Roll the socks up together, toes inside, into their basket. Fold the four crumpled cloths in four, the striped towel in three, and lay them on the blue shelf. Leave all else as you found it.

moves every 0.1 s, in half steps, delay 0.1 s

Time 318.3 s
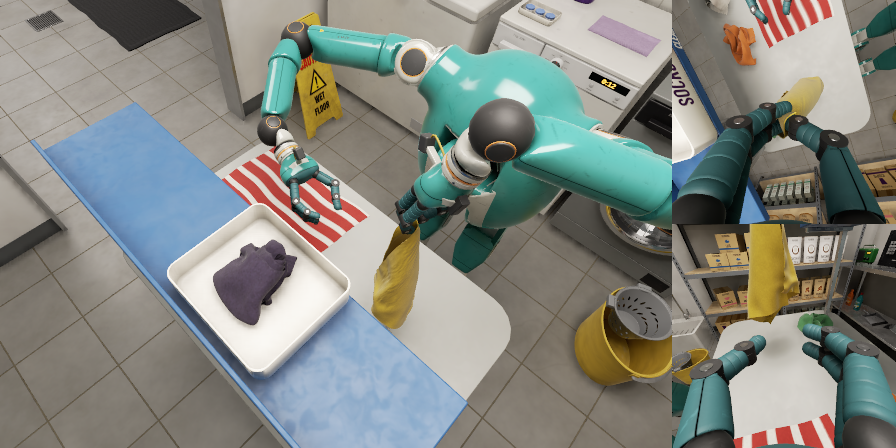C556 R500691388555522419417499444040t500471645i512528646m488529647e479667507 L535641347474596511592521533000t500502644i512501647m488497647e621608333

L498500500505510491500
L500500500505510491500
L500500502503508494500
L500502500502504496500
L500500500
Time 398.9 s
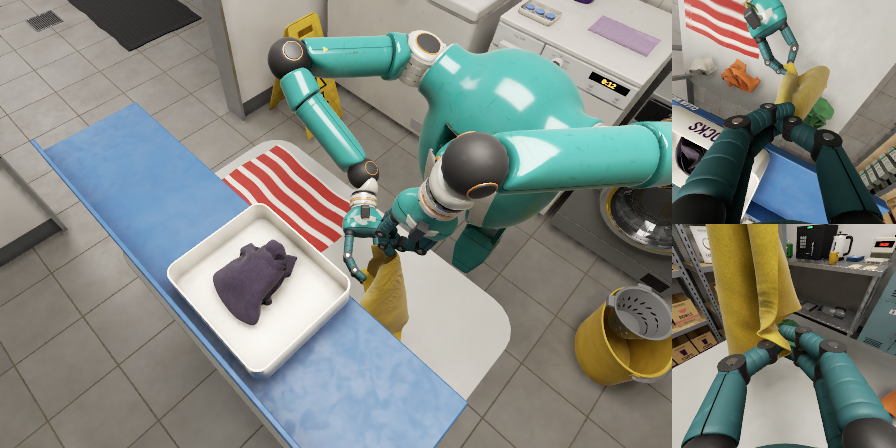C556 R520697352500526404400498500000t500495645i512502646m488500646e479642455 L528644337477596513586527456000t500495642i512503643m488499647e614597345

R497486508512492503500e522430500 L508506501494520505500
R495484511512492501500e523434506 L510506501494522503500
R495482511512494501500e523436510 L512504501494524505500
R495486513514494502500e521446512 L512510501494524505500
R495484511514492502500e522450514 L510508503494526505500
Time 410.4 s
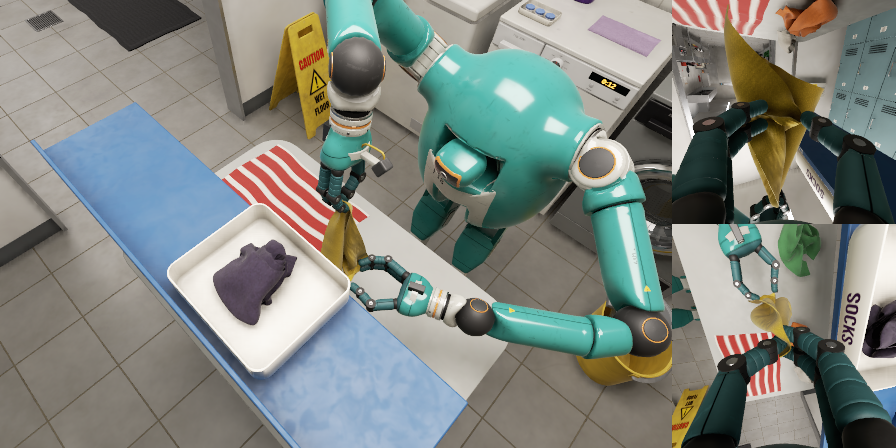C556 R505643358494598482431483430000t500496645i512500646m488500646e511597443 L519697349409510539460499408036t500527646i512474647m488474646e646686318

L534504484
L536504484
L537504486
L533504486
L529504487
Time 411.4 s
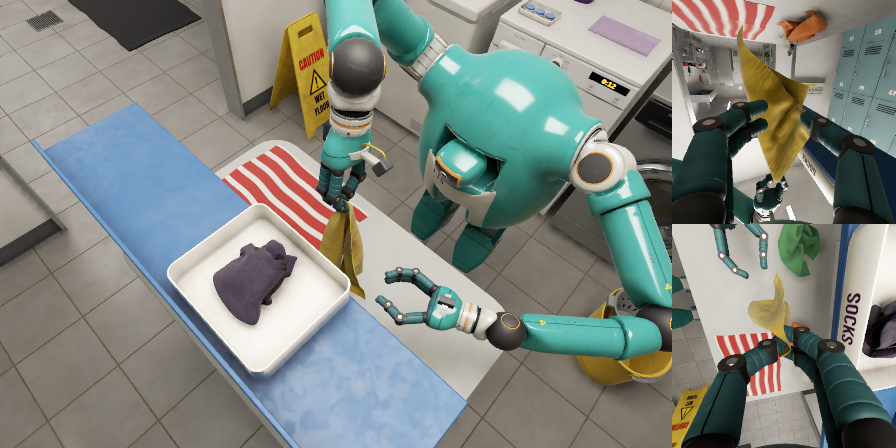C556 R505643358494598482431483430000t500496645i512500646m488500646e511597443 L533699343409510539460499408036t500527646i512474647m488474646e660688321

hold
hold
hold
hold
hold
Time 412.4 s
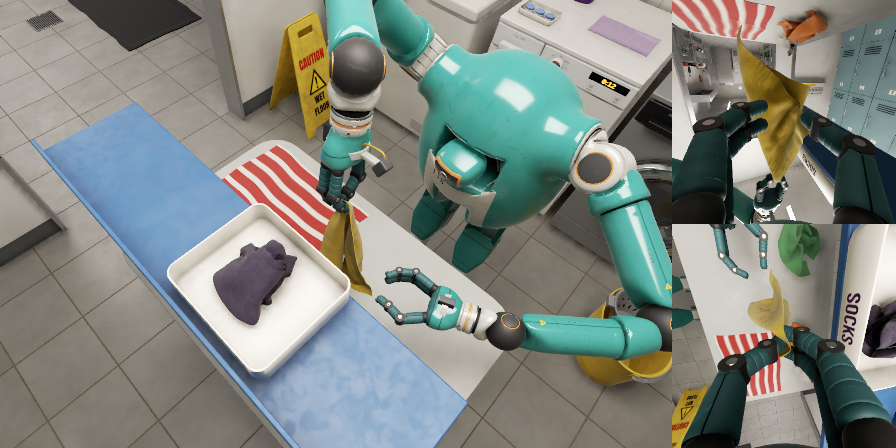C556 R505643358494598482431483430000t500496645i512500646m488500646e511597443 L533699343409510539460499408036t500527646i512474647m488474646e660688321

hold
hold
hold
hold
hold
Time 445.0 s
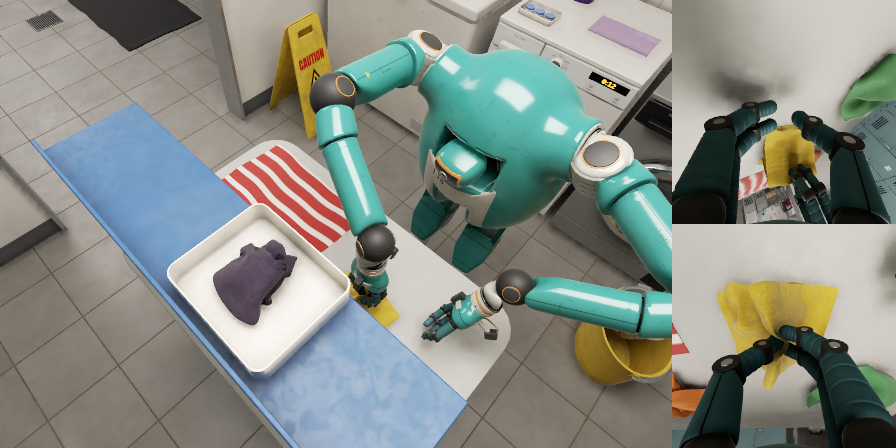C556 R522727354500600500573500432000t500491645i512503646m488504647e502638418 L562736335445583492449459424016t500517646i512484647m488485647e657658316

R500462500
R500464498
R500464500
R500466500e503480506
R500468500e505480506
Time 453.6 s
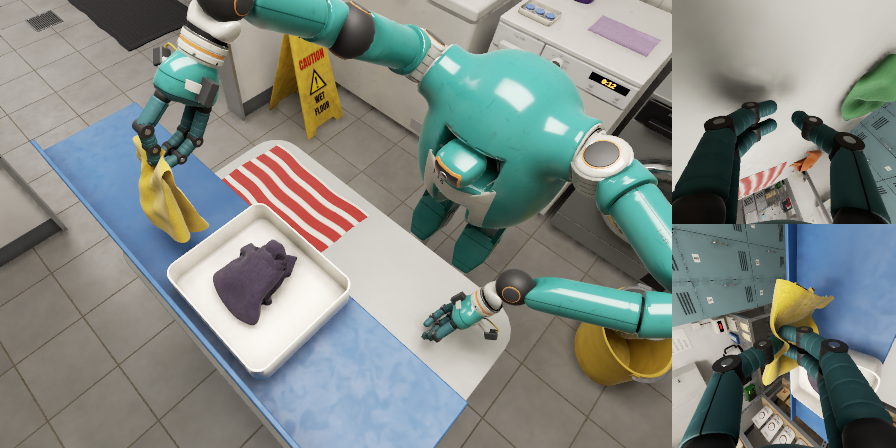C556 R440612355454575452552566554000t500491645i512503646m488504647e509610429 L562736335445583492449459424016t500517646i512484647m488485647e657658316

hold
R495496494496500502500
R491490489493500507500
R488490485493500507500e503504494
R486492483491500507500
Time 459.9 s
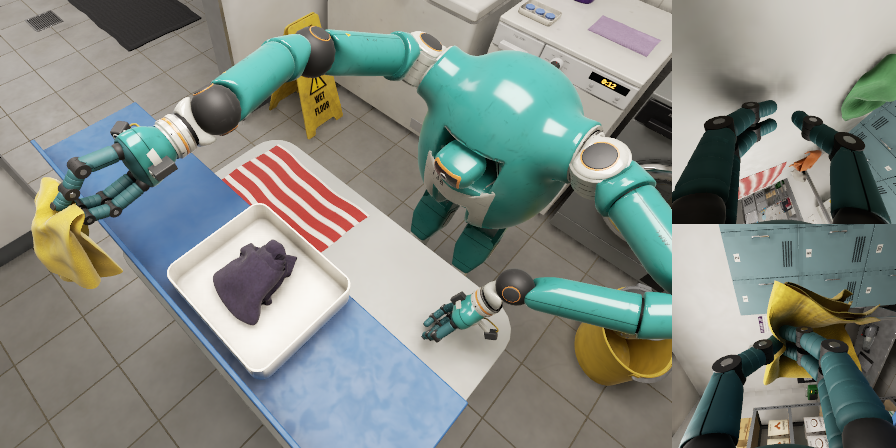C556 R418610331430505428504600504000t500491645i512503646m488504647e492626437 L562736335445583492449459424016t500517646i512484647m488485647e657658315

R500502500
hold
hold
hold
hold
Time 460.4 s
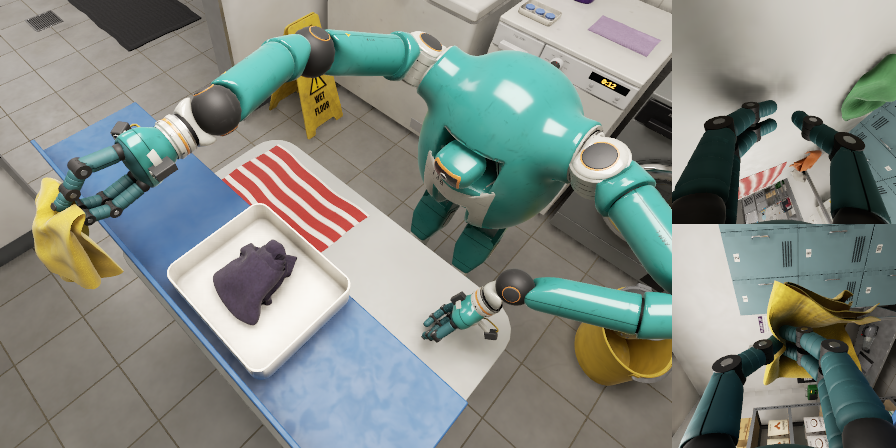C556 R418610331430505428504600504000t500491645i512503646m488504647e491626437 L562736335445583492449459424016t500517646i512484647m488485647e657658315

hold
hold
hold
hold
hold
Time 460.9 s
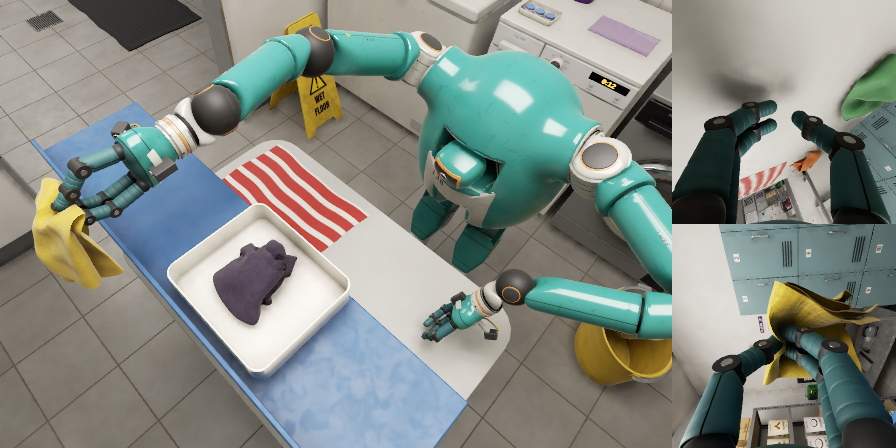C556 R418610331430505428504600504000t500491645i512503646m488504647e491626437 L562736335445583492449459424016t500517646i512484647m488485647e657658315

hold
R500508500502500500500
R500518500502500498500
R498524498504500498500
R498524500504500498500
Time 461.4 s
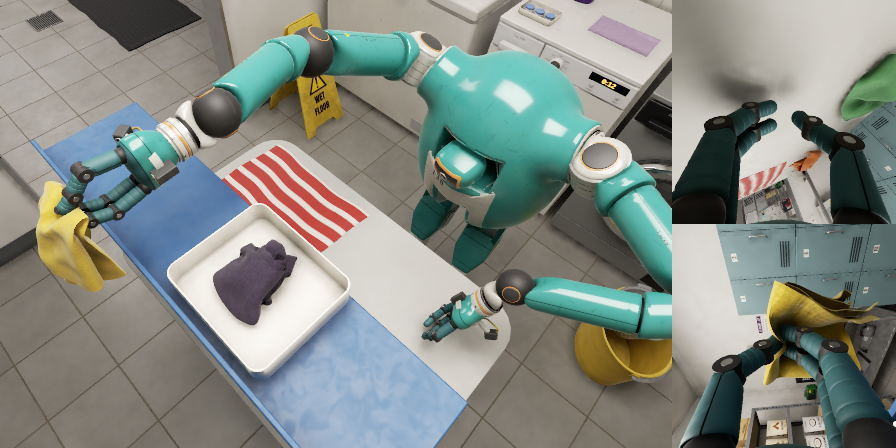C556 R418613331431507428505600505000t500491645i512503646m488504647e491627437 L562736335445583492449459424016t500517646i512484647m488485647e657658315

R500524500504500496500
R500524500504500496500
R500524500504500496500
R500526500504500496500
R500528500506500495500
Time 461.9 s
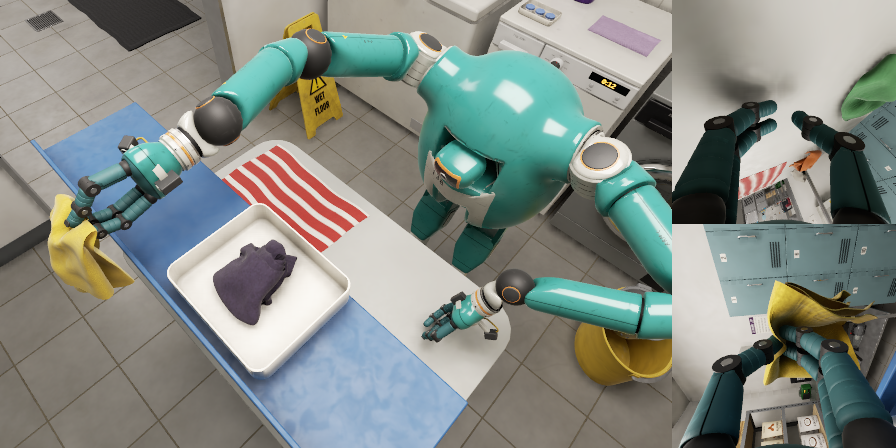C556 R418620331431512429508599508000t500491645i512503646m488504647e490628438 L562736335445583492449459424016t500517646i512484647m488485647e657658315

R500530500506500495500
R502532504507500493500
R507534507509500491500
R511534511511500491500
R513534513511500489500
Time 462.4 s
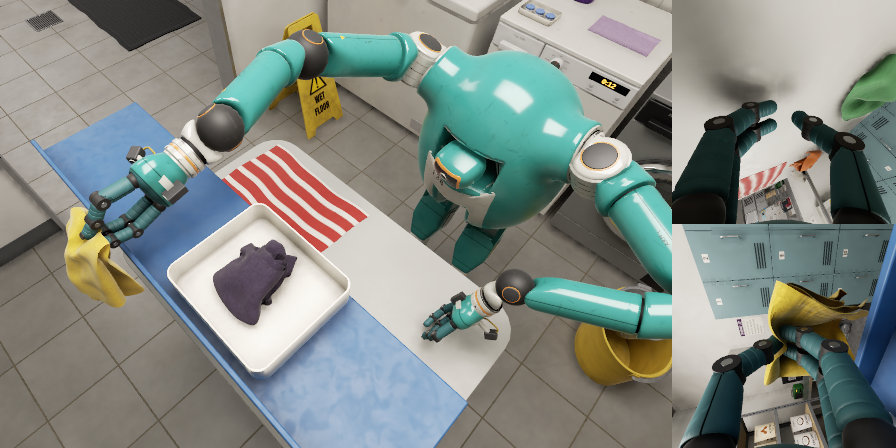C556 R419629332432521430515598515000t500491645i512503646m488504647e488630439 L562736335445583492449459424016t500517646i512484647m488485647e657658315

R514530515513500489500
R518526516513500489500e500488516
R522522522513500489500
R525518527513500489500
R527526529515500486500
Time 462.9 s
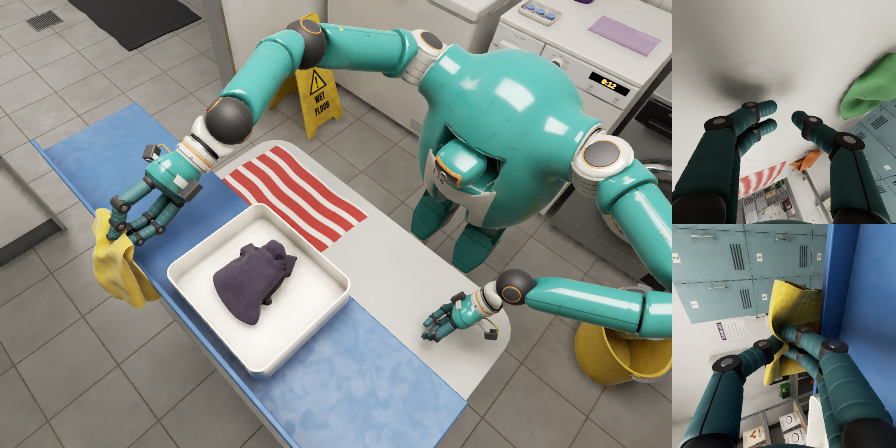C556 R423635336434534433523594524000t500491645i512503646m488504647e487627444 L561736335445583492449459424016t500517646i512484647m488485647e657657316

R530512531513500487500
R530510531511498489500
R528512531509498491500
R527510529509500493500
R529508527509500493500
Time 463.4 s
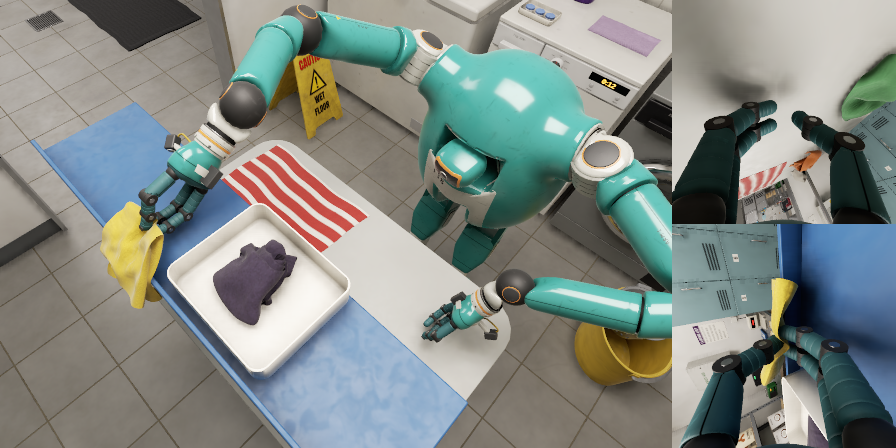C556 R432640345439548437534587535000t500491645i512503646m488504647e485625452 L562736335445583492449459424016t500517646i512484647m488485647e657658316

R527508527507500493500
R525508527505500493500
R525508527505500493500e499488524
R525506525507500493500e500488520
R523506524507500493500e500492520
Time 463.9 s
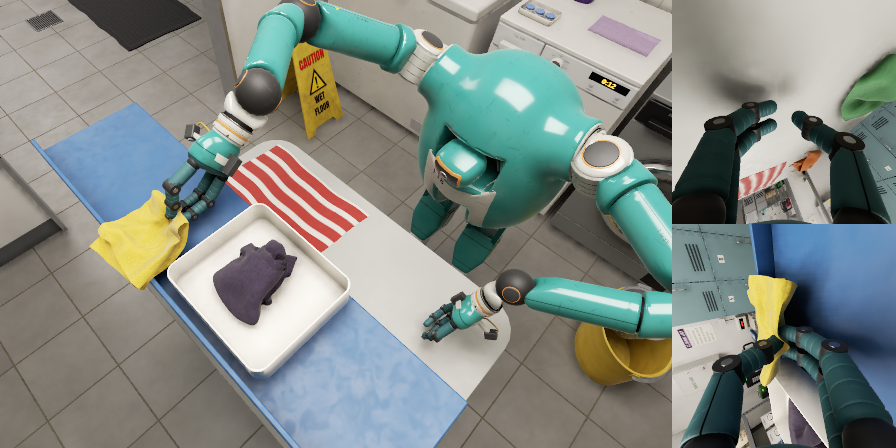C556 R439643353442556440539583540000t500491645i512503646m488504647e484622459 L562736335445583492449459424016t500517646i512484647m488485647e657658316

R521508522506500495500e498496516
R521504522504500496500e500490522
R518508520504500496500e500492518
R518506518504500498500e498498518
R518502518504500498500
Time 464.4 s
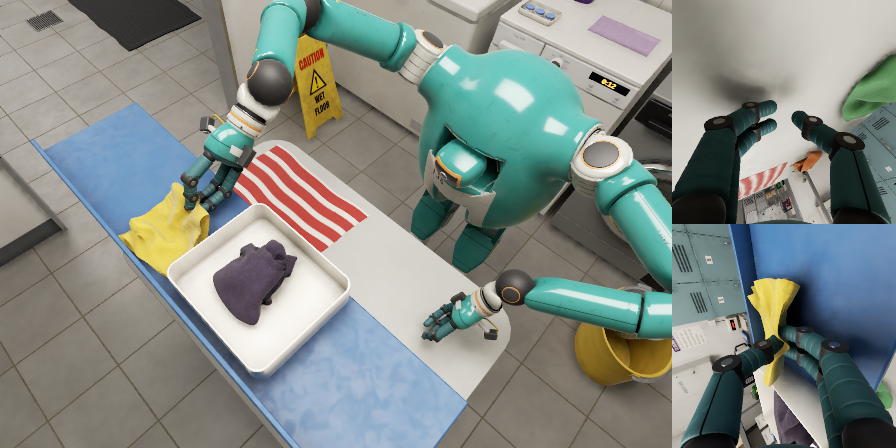C556 R445645358445561443542580543000t500491645i512503646m488504647e484620464 L562736336445583492449459424016t500517646i512484647m488485647e657658316

R516508516504500496500
R516502514504500496500
R514504515
R512504515504500498500
R509504509
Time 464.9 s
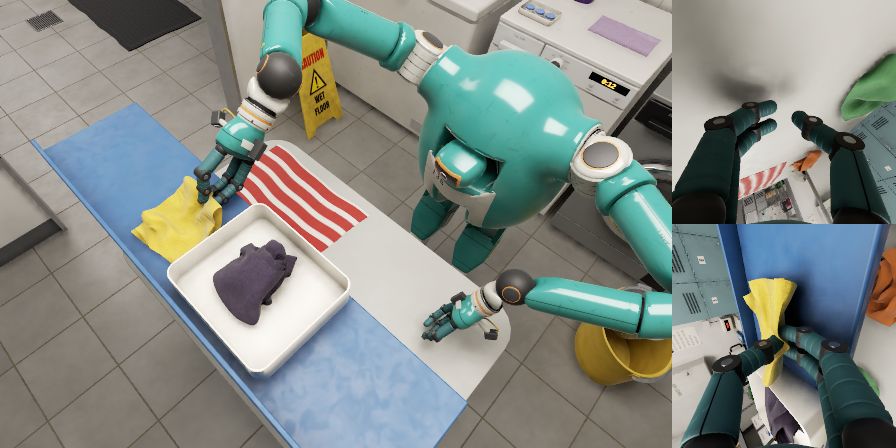C556 R449646363446564445545577546000t500491645i512503646m488504647e484620468 L562736335445583492449459424016t500517646i512484647m488485647e657658315

hold
R500500500
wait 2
R500498500t500530481i500478487m500475485
Rt500521488i500486492m500484491
R502496500t500503496i500503498m500501497
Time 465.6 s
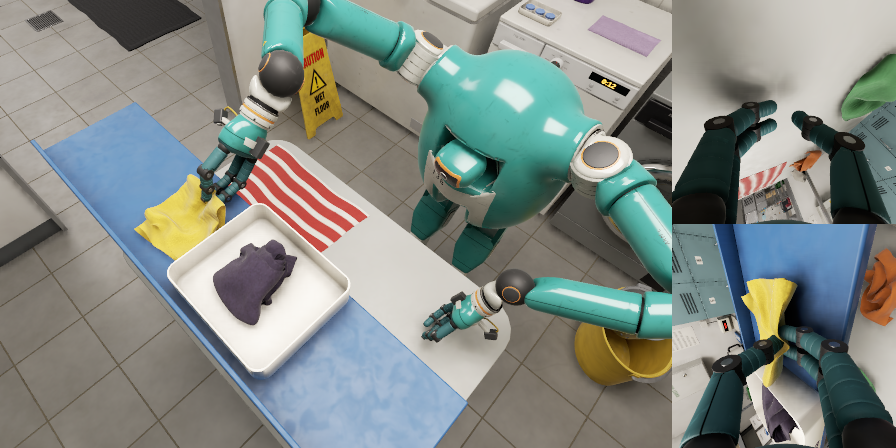C556 R450646364447565445545576546000t500491645i512503646m488504647e484620469 L562736335445583492449459424016t500517646i512484647m488485647e657658315

R502496500t500490500i500515501m500513500
R500494500t500488501i500517501m500515500
R500494502t500487502i500517502m500515501
Rt500494502i500507501m500507501
R500498500t500498500
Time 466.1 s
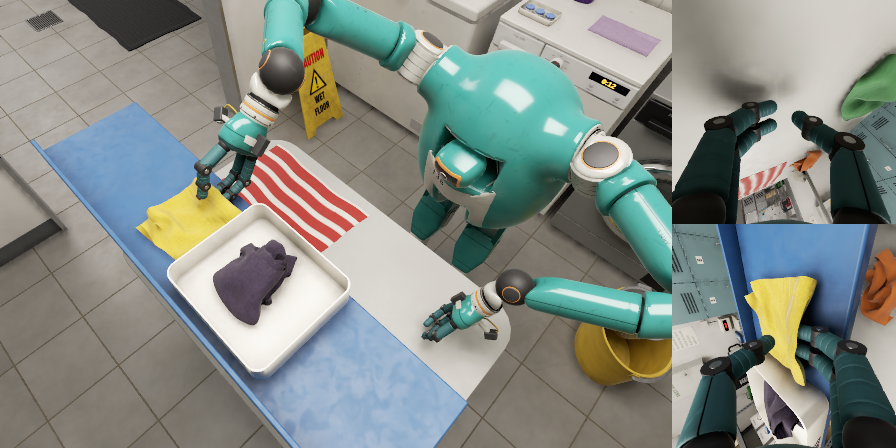C556 R450645364447565445545576546022t500480645i512520647m488519646e484619469 L562736335445583492449459424016t500517646i512484647m488485647e657658315

R500498500i500499500m500499500
Rt500501500m500499500
Ri500499500
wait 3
R505498506
R511494513
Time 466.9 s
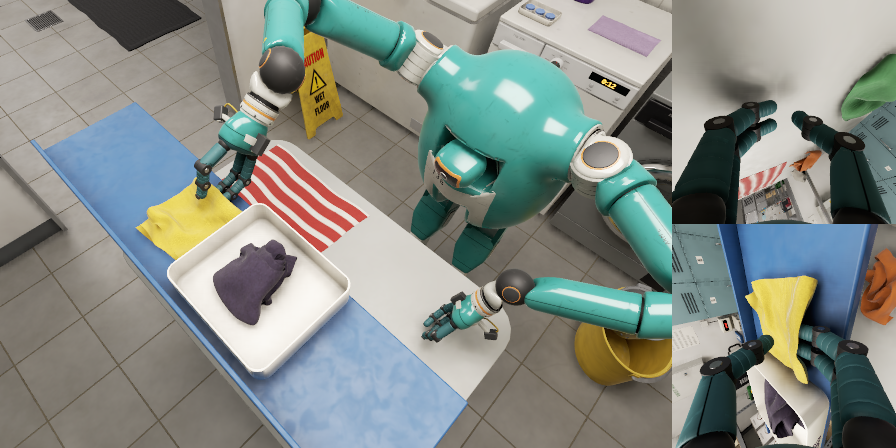C556 R450645364447565445545576546022t500480646i512519647m488519647e484619469 L562736335445583492449459424016t500517646i512484647m488485647e657658315

R516490518
R518490518
R520490520
R521488522
R523484526
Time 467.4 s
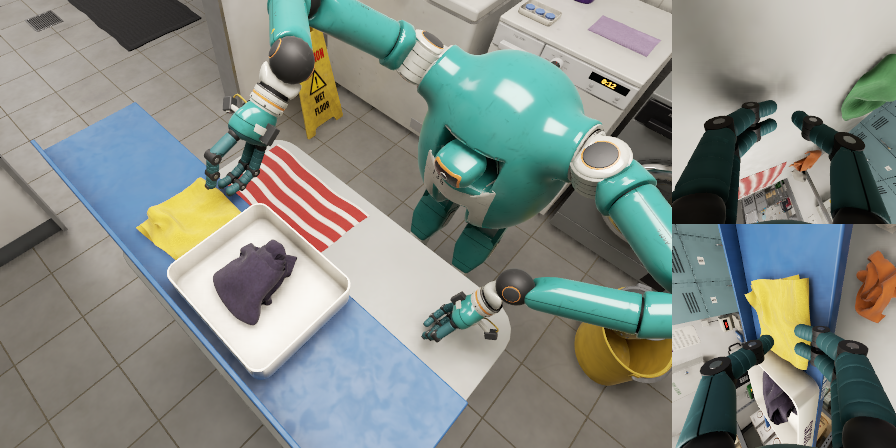C556 R454642368447564445545576546022t500480646i512519647m488519647e484618473 L562736335445583492449459424016t500517646i512484647m488485647e657658315

R525482525
R525482525e509484525
R525482525e507488523
R523480524e505492524
R519484522500500500500
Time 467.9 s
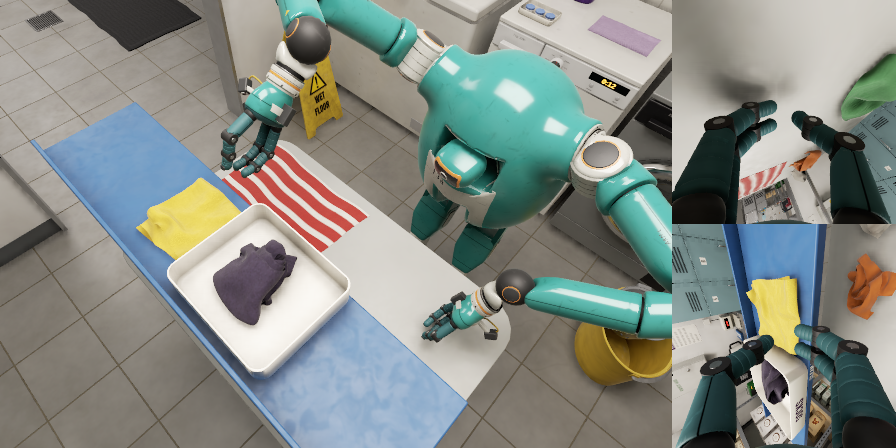C556 R461637375446564445545577546022t500480646i512519647m488519647e486615479 L562736335445583492449459424016t500517646i512484647m488485647e657658316

R518484518
R516484516
R514484515
R511488513
R507492507
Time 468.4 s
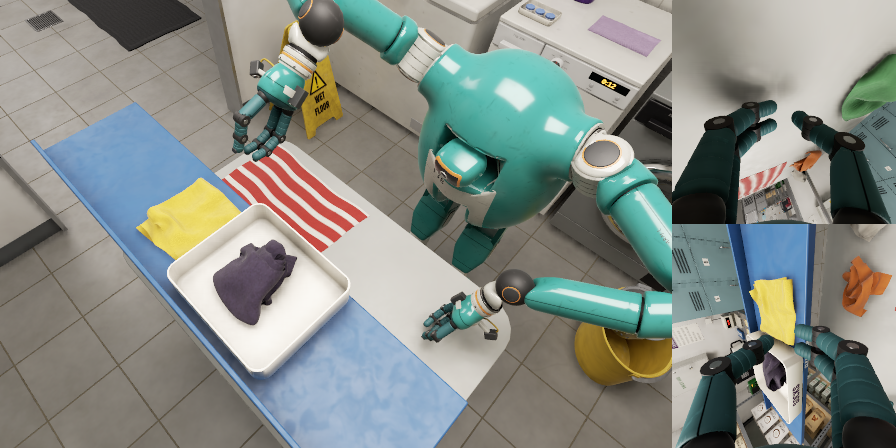C556 R466633380446564445545577546022t500480646i512519647m488519647e487614483 L562737335445583492449459424016t500517646i512484647m488485647e657658316

hold
R500500500
hold
R500502500500498500500t500496500i500504500m500504500 Lt500504500i500496500m500496500
R504504504499494506500t500494500i500506500m500506500 L500496496498506496500t500507500i500493500m500492500
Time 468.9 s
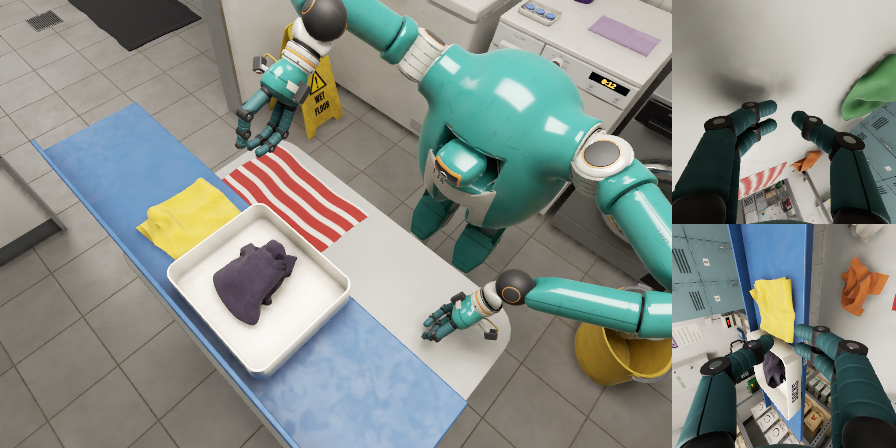C556 R467632381446564445545577546022t500480646i512519647m488519647e487614484 L562736335445583492449459424016t500517646i512484647m488485647e657658316

R511510509497490510500 L499490494497510492500m500493500
R515512512497488512500i500503500 L499486492497512492500
R515514512497486512500 L499486492495512492500
R515514510498486514500 L499488492495512492500
R513514511498486514500 L497488492495514490500
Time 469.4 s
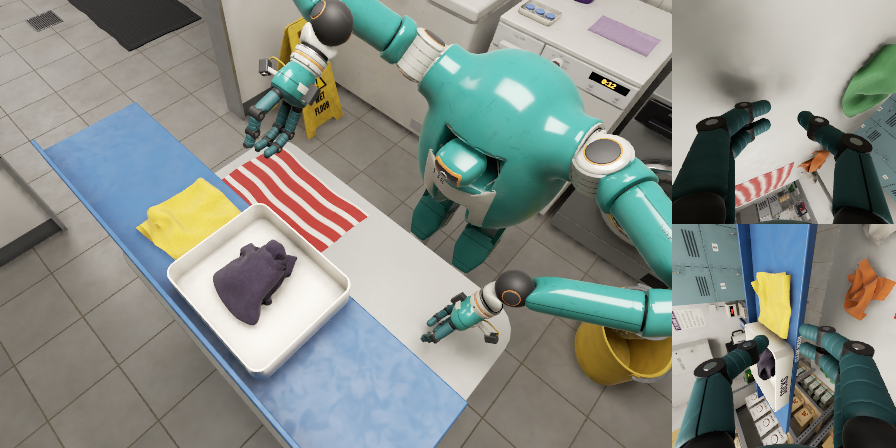C556 R470635383446557438532582548034t500474646i512525647m488525647e486616490 L562734334449586494440460431030t500524646i512478647m488477647e656654316

R515514510498484514500 L497486490495514490500
R515514512498482514500 L497486490495514490500
R517516512498482516500 L499486492495516490500
R517516512498482516500 L497486490495518490500
R517518512498482518500 L497486488495518489500
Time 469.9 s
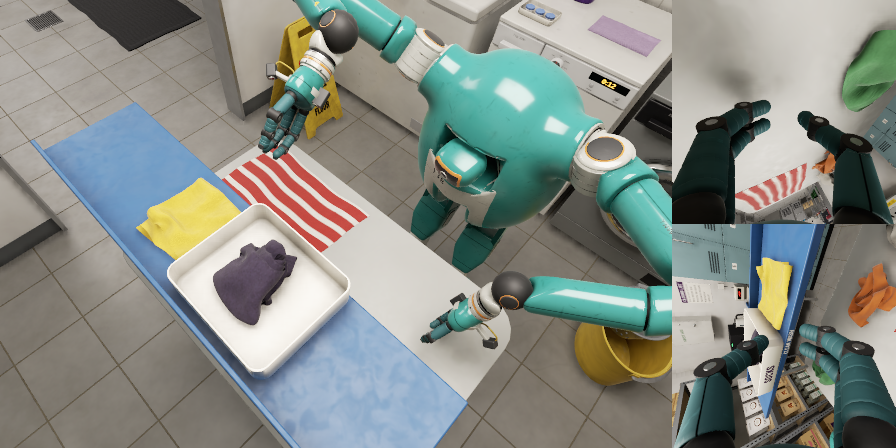C556 R475639386449548429512586550034t500474646i512525647m488525647e486620498 L561730331456590496428462442030t500524646i512477647m488477647e653650315

R517520512496482519500 L497484490494518487500
R517522510496480519500 L495484490495518489500
R517524510496478521500 L493486489493518489500
R517524510496476523500 L495486489493520487500
R517526510496476523500 L493484489493522487500e474482499
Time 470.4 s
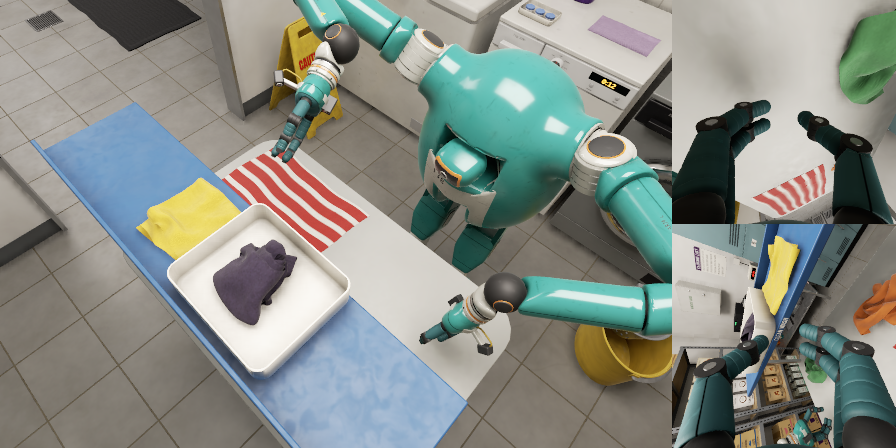C556 R480644389456537418486587547034t500474646i512525647m488525647e487625507 L560726328466594498415468458030t500524646i512477647m488477647e649647315

R517528508496476523500 L491486489492522485500
R517528506494476523500 L491488487492522485500
R515526504495474525500 L491488487491522487500
R514530502497474525500 L491490487491522489500
R514532500497474525500 L489492489489524491500
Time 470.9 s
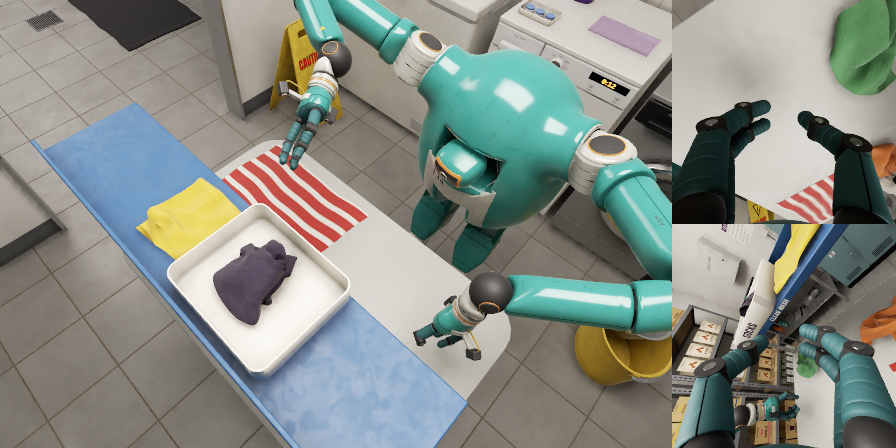C556 R485651390469525408457582537034t500474646i512525647m488525647e489631516 L558723325478597496405477479030t500524646i512477647m488477647e642643315

R512532499495472525500 L487492489485524496500
R510534499495472527500 L487494489486522498500
R510534499495474527500 L489494487486522500500
R512532497495476525500 L489494487488520499500
R512528497496476523500 L491494491488518499500
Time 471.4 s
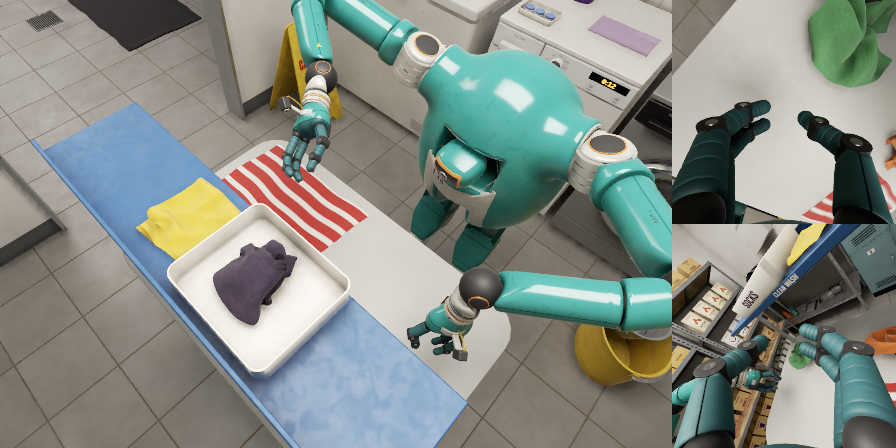C556 R489660390488516402432570520034t500474646i512525647m488525647e490635519 L555721322479597489402479503030t500524646i512477647m488477647e637642315

R510526497496478521500 L491496491488518499500
R508524497496482519500 L491496493490516499500
R508522497498484516500 L491496491492514499500
R510520497498482516500 L491496491492514499500
R508520495496484517500 L491496493492514499500
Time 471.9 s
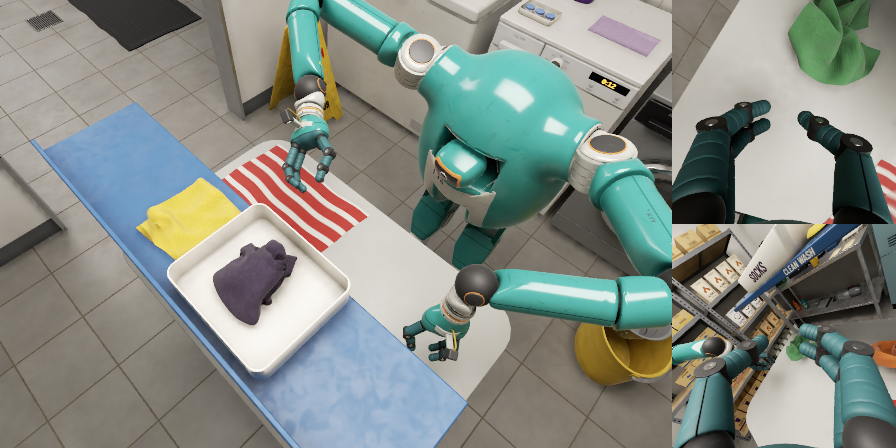C556 R492666389503513401418557505034t500474646i512525647m488525647e488639519 L552720319478596483404481520030t500524646i512477647m488477647e635642315

R506522495496484517500e491512489 L491498493492512499500
R506522495496484517500e491506489 L491498493492512499500
R510526495498480518500 L491496491490516499500
R511532495498478520500 L491498489488518499500
R513530493496478523500 L489498489488518499500
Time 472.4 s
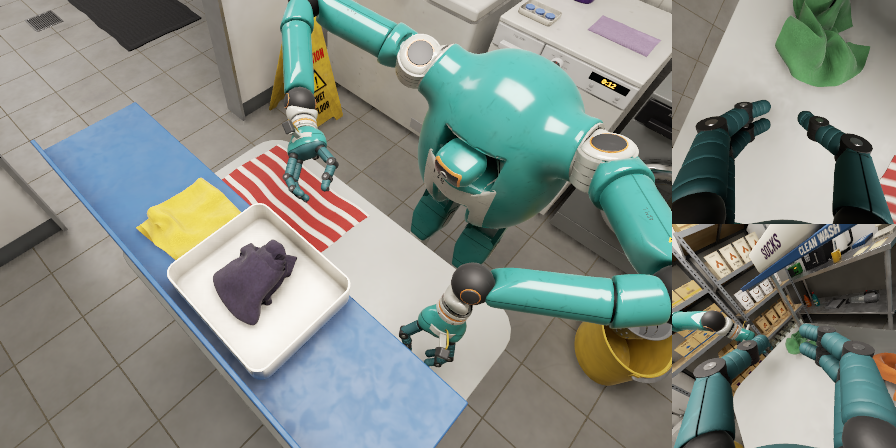C556 R494673388518512402411544489034t500474646i512525647m488525647e485643516 L550719317476595478407485534030t500524646i512477647m488477647e633641316

R511530493496478523500 L487496489490518499500
R511530493496478521500 L489496489490518497500
R511530493496480519500 L489498489490516497500
R509528493498482518500 L489500491490516499500
R509526493498482518500 L489498491490516499500
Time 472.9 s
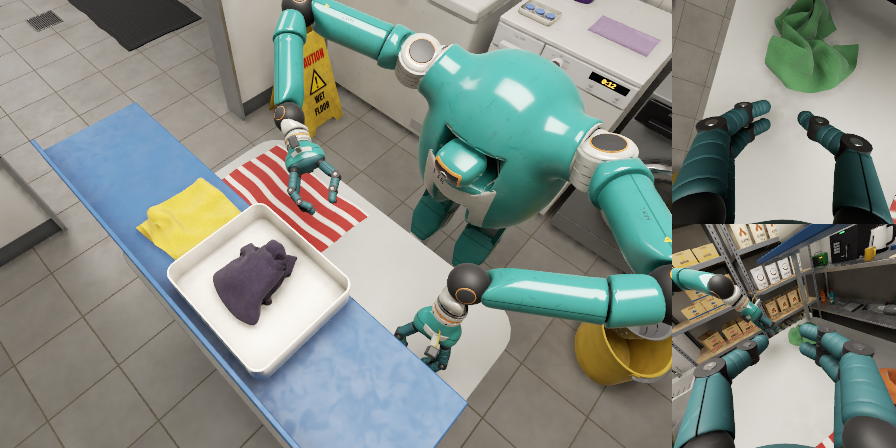C556 R497681386535513407408526470034t500474646i512525647m488525647e482645509 L546718314474592472414490550030t500524646i512477647m488477647e632641316

R509524491498482516500 L491498491492514499500
R507524491498484516500 L489500491492512499500
R505524493498484516500 L491500491492512499500e494494501
R507522493498486514500e491500473 L491500493492512501500
R507522493497486512500e493490469 L491498493492512501500
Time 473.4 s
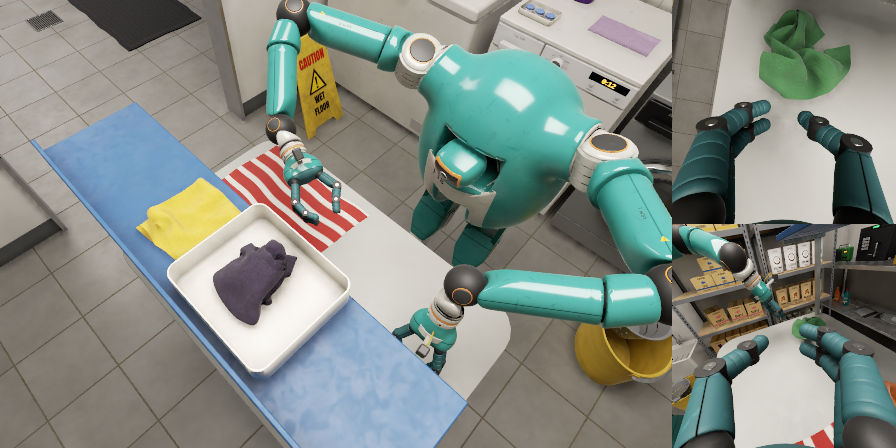C556 R500688384547518413412511455034t500474646i512525647m488525647e479647503 L544718311471590469421496561030t500524646i512477647m488477647e630641316

R507518491498486514500e495488470 L491498493492512499500
R505518491498486514500e495492472 L491496493494512499500
R506524495499488510500e493500475 L493506495496510498500
R504514498499492506500
L498498498498502500500
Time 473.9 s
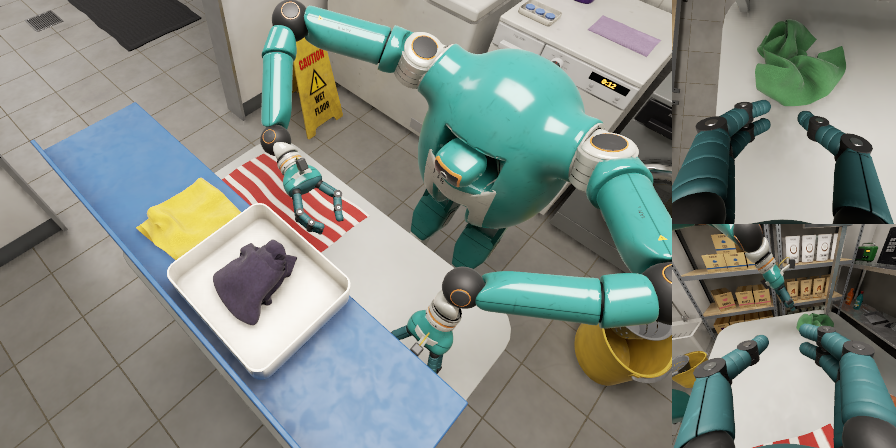C556 R501694382554522419417501444034t500474646i512525647m488525647e477645495 L541718310468589467428500569030t500524646i512477647m488477647e629641316

hold
hold
hold
hold
L497506494504500498500
L493512487506500495500
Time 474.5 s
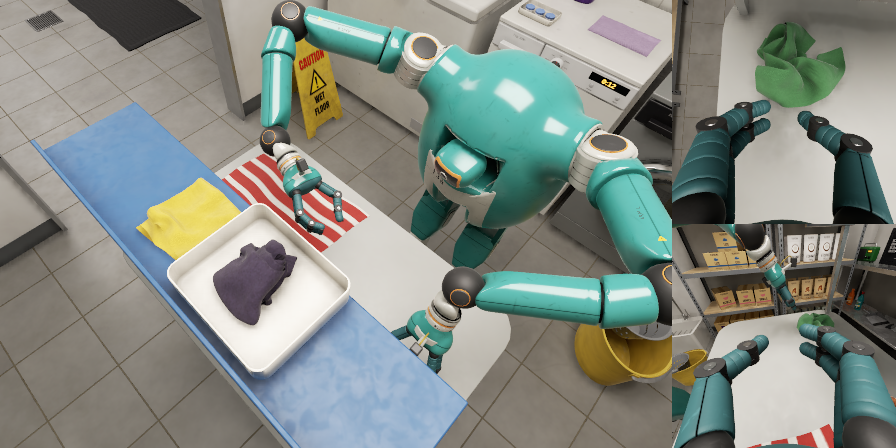C556 R501693382555522419417500444034t500474646i512525647m488525647e477645495 L541718309467588466428500570030t500524646i512477647m488477647e629641316

L490516481507500493500
L490518479509500491500
L489522477509500491500
L490526479509500491500
L490530479511500489500
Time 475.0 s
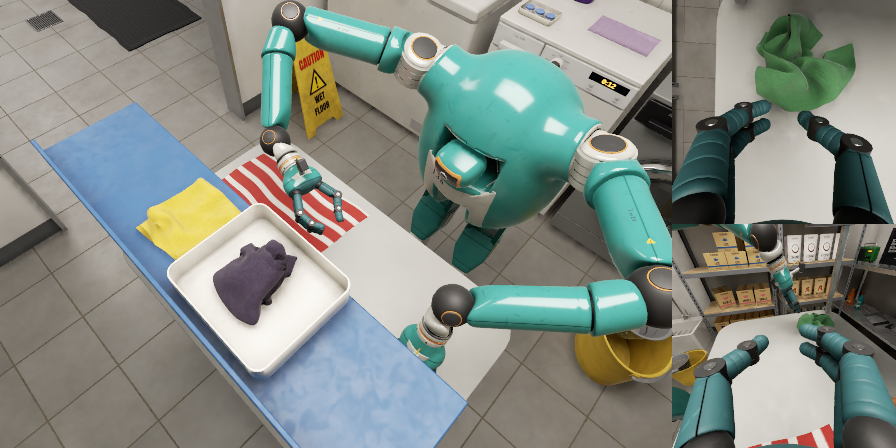C556 R501693382555522419417500444034t500474646i512525647m488525647e477645495 L539722305474593473428500570030t500524646i512477647m488477647e624644316

L490532479513500489500
L490534481513500489500
L492534483513500489500
L494534487509500489500
L495532490507500491500
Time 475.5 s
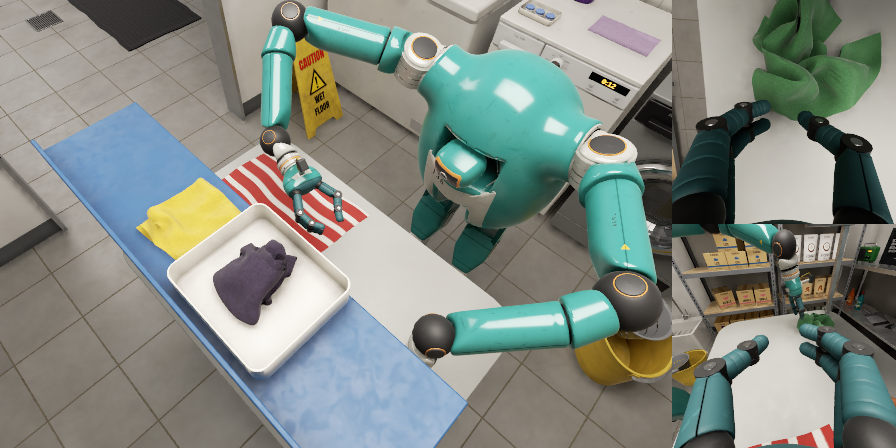C556 R501693382555522419417500444034t500474646i512525647m488525647e477645495 L537731300484597484428500570030t500524646i512477647m488477647e616651317

L495530494505500493500
L497526494504500496500
L498526496502500496500
L498522498502500496500
L500512498
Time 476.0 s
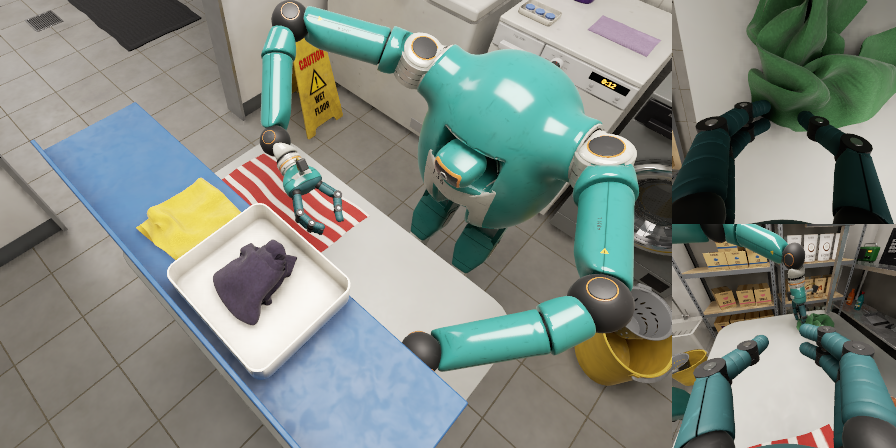C556 R501693382555522419417500444034t500474646i512525647m488525647e477645495 L536739298490599488428501570030t500524646i512477647m488477647e610657319

hold
hold
L500500500
L500502500
L498504500
L500504500
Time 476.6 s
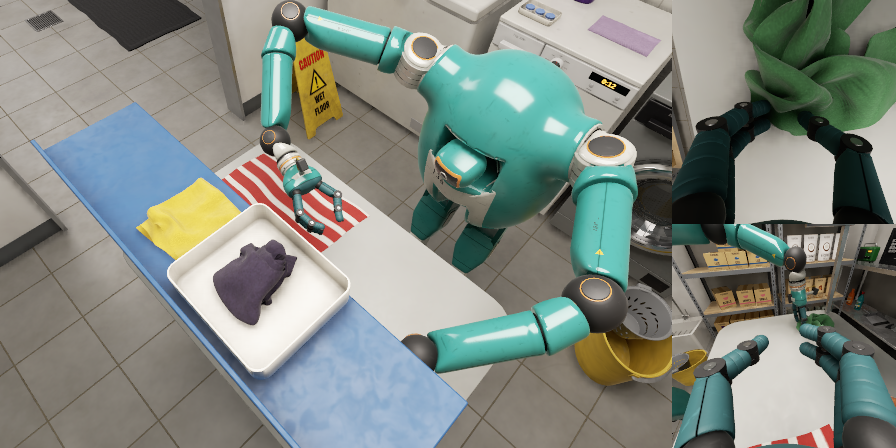C556 R501693382555522419417500444034t500474646i512525647m488525647e477645495 L536741298491599489428502570030t500524646i512477647m488477647e609658319

L500504500
L500504498
L500506498
L500504500
L500504500
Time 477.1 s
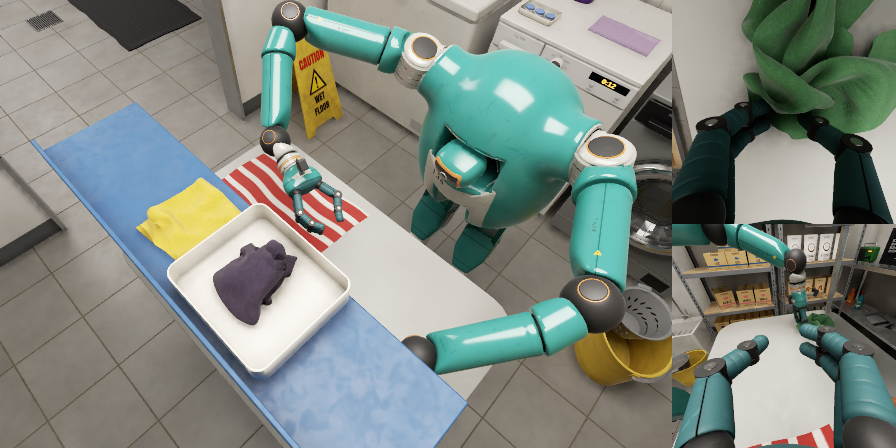C556 R501693382555522419417500444034t500474646i512525647m488525647e477645495 L536742297491599489428502570030t500524646i512477647m488477647e609659319

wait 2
Lt500495500i500504500m500504500
Li500505500m500505500
L498504500t500495500i500505500
Lt500495500i500505500m500504500
Lt500495500i500505500m500504500
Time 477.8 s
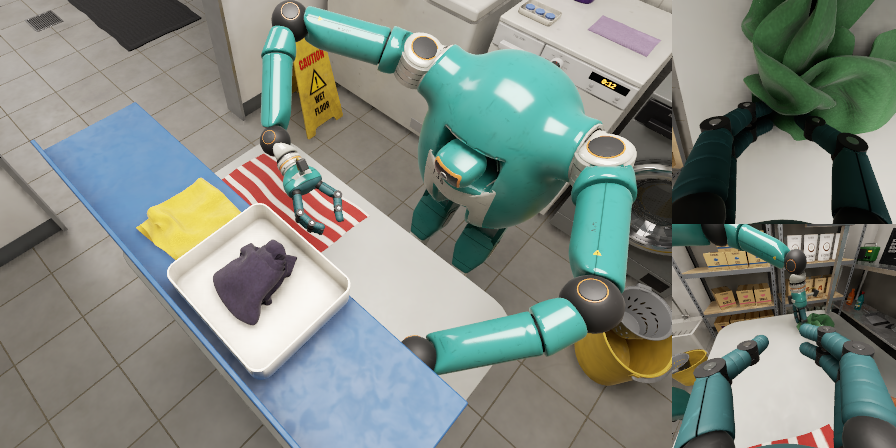C556 R501693382555522419417500444034t500474646i512525647m488525647e477645495 L536743297491599488428502570023t500520646i512481647m488480646e609659320

Lt500495500i500505500
Lt500495500i500505500m500504501
Lt500495500i500505500m500504501
Lt500495500i500505500
Lt500495500i500506500m500505500
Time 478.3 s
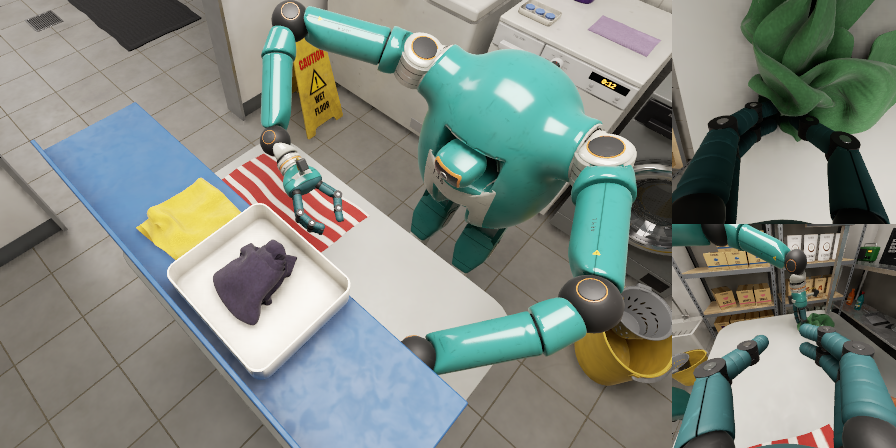C556 R502693382555522419417500444034t500474646i512525647m488525647e477645495 L535743297491599488428502570009t500513646i512488647m488486646e608659320

Lt500495500i500506500m500505500
Lt500494500i500506500
Lt500494499i500506499m500504500
Lt500493499i500507499m500505500
L500504500t500498499
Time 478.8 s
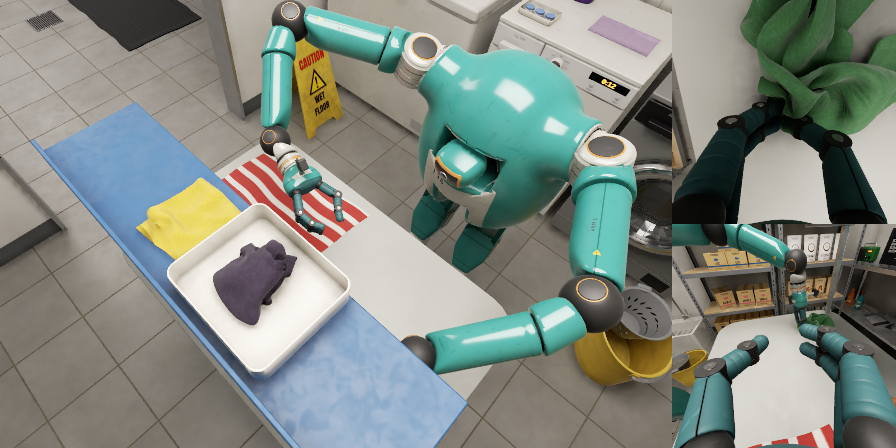C556 R502693382555522419417500444034t500474646i512525647m488525647e477645495 L535742297491599488428502570000t500508647i512494648m488490647e608659320

Lt500491496i500507497m500505498
L500504500t500479488i500517491m500515493
Lt500468480i500525485m500523488
Lt500466477i500528483m500524487
hold
hold
L500504500
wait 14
L503492506
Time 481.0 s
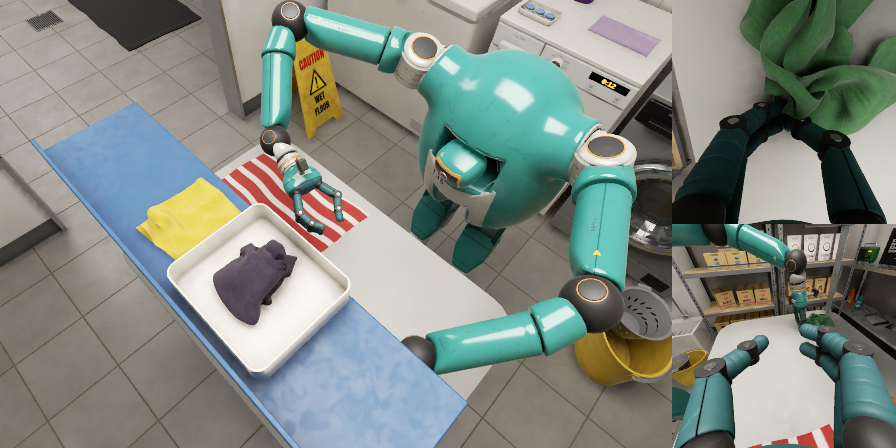C556 R501693382555522419417500444034t500474646i512525647m488525647e477645495 L535743297491599488428502570000t500506646i512494648m488493646e609659320

L506480513
L506470515t500470480i500526485m500521489
L506468517502500500500t500475485i500522488m500516492
L506466517t500481490i500517492m500512495
L506466517t500483492i500515493m500510496
